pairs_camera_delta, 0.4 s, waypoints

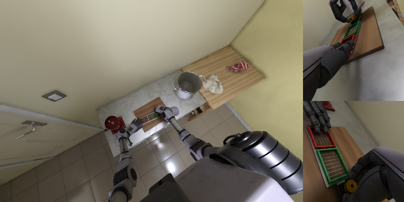R 71 116 979, 0 35 94, -87 -46 18, 31, tips 15 24 124, 22 69 125, 5 70 125, -12 42 61, -27 38 56. L -151 272 983, 8 23 97, -58 80 -15, 29, tips 55 -104 74, 30 -143 97, 5 -154 101, -20 -144 97, -44 -120 89. Base. Head -32 69. Camera 1006, 0 -36 -93

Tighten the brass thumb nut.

R: position x=+1 y=+0 z=+0 rotation rx=-0.4 ry=-17.4 rz=-45.1 grip=-1 thumb thumb_x=+0 thumb_y=-1 thumb_z=+0 index index_x=+0 index_y=+0 index_z=+0 middle middle_x=+0 middle_y=+0 middle_z=+0 ring ring_x=+0 ring_y=-2 ring_z=+5 little little_x=+0 little_y=+0 little_z=+3 | L: position x=-3 y=+9 z=+5 rotation rx=-3.1 ry=-1.4 rz=+0.0 grip=-15 thumb thumb_x=+0 thumb_y=+0 thumb_z=+0 index index_x=+0 index_y=-1 index_z=-1 middle middle_x=+0 middle_y=+26 middle_z=+21 ring ring_x=+0 ring_y=+0 ring_z=+0 little little_x=-1 little_y=-2 little_z=-3 | base forward=+0 left=+0 turn_left=+0.0
